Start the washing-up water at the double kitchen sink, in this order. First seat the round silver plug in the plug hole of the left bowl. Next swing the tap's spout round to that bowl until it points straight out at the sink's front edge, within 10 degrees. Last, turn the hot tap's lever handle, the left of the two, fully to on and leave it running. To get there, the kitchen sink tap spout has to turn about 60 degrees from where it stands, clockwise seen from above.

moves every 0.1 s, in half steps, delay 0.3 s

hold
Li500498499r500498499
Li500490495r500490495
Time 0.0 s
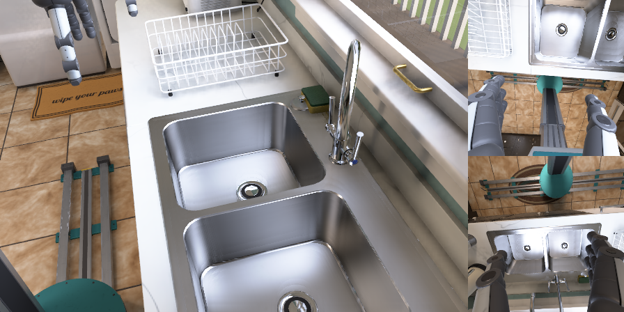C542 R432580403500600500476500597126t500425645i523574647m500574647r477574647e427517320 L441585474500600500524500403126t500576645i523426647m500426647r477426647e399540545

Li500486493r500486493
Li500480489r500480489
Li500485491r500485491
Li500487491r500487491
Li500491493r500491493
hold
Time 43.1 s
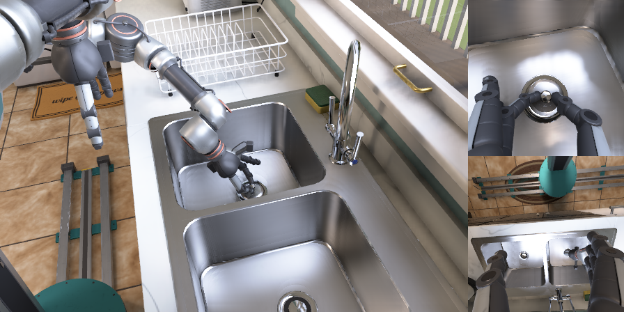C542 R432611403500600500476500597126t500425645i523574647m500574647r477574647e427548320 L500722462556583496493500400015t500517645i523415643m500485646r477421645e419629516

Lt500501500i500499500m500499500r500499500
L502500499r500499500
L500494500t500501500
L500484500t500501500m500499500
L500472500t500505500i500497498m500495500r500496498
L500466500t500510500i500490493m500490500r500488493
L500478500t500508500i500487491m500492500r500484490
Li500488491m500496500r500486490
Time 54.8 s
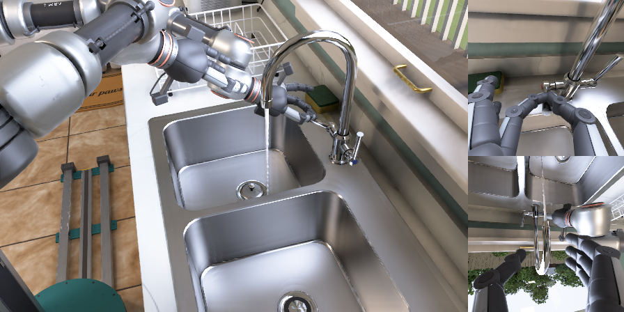C542 R492609425566563541447500585065t500458645i523540646m500540647r477540646e436559321 L538663462585552504505500400000t500508644i523418643m500498645r477419644e425606507

L495520498i500502501
L496514497m500539468
L498512497t500474485m500535473r500499500
Li500499499m500536472r500499499
Lt500473484m500537471r500499499
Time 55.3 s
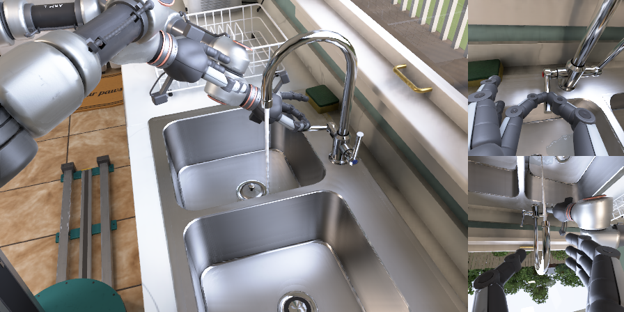C542 R492609425566563541447500585065t500458645i523540646m500540647r477540646e436559321 L535667462584555505506500400000t500508644i523421645m500498646r477422645e424608508

Lt500472483m500538470
Lt500473483
L498506497t500487492i500493497m500523484r500493497
L497496499t500516501i500484491m500487500r500486492
L491480505t500532502i500483489m500461501r500482489
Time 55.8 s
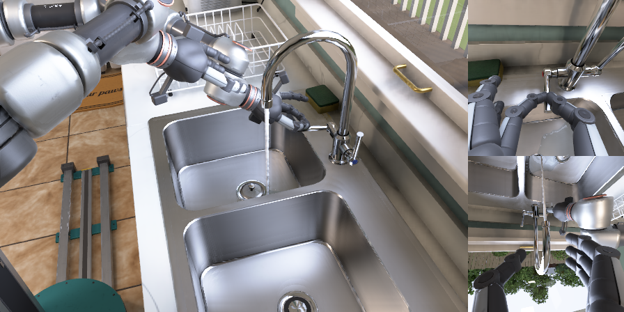C542 R492609425566563541447500585065t500458645i523540646m500540647r477540646e436559321 L535667462584555505506500400000t500508644i523421644m500497646r477421644e424608508

L484462512t500537501i500484488m500458502
L469452522r500489492
L454452533i500494495
L444452543r500496496
L437454547
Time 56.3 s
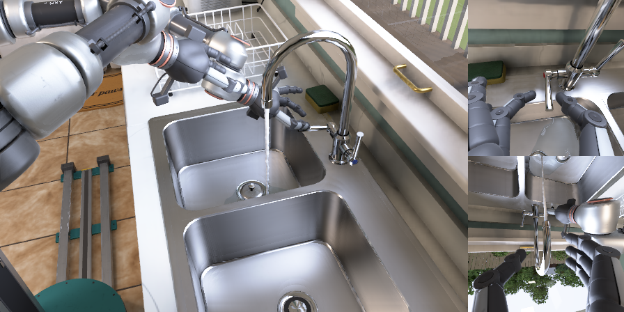C542 R492609425566563541447500585065t500458645i523540646m500540647r477540646e435559321 L533663463583555505505500400045t500531646i523404634m500468647r477404635e424604511

L438458544r500499499
L446464539
L461474529e474472540
L478486517
R502500499 L491494508
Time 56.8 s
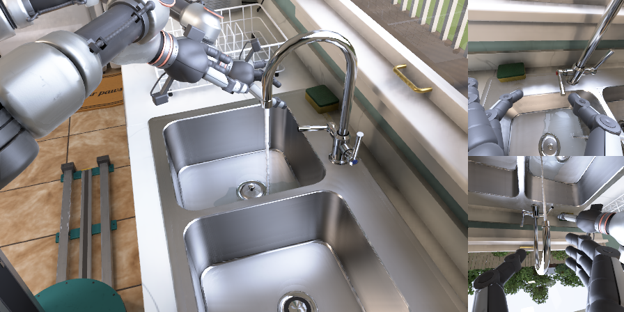C542 R492609425566563541447500585065t500458645i523540646m500540647r477540646e435559321 L517649475583555504505500400074t500546645i523398629m500455647r477397629e414592534

hold
hold
hold
hold
hold
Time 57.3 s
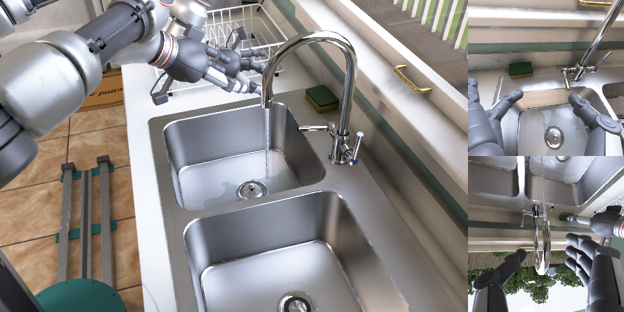C542 R492609425566563541447500585065t500458645i523540646m500540647r477540646e435559321 L512646479583555504505500400074t500547645i523398629m500455647r477397629e412589537

hold
hold
hold
hold
hold
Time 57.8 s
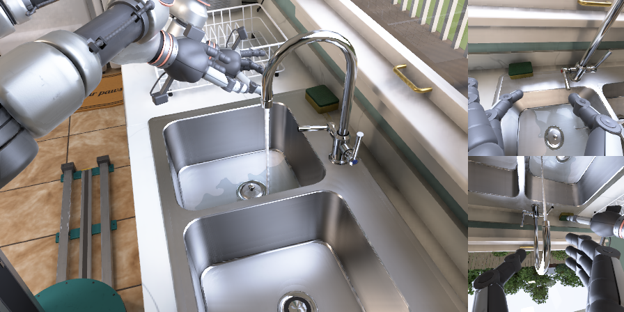C542 R492609425566563541447500585065t500458645i523540646m500540647r477540646e435559321 L512646479583555504505500400074t500547645i523398629m500455647r477397629e412589537

hold
hold
hold
hold
hold
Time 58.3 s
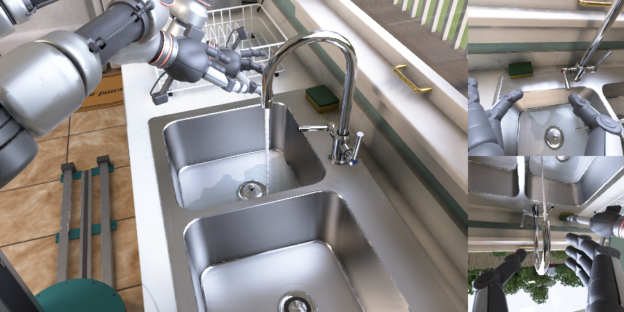C542 R492609425566563541447500585065t500458645i523540646m500540647r477540646e435559321 L512646479583555504505500400074t500547645i523398629m500455647r477397629e412590537

hold
hold
hold
hold
hold
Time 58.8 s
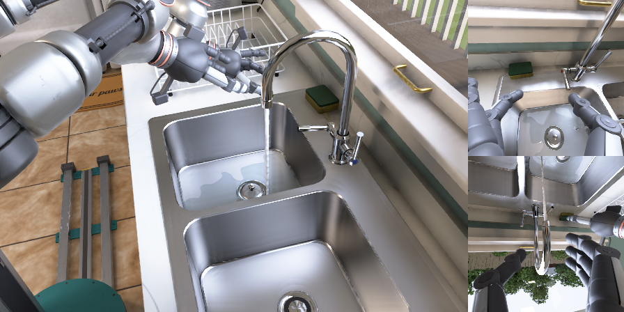C542 R492609425566563541447500585065t500458645i523540646m500540647r477540646e435559321 L512646479583555504505500400074t500547645i523398629m500455647r477397629e412590537

done
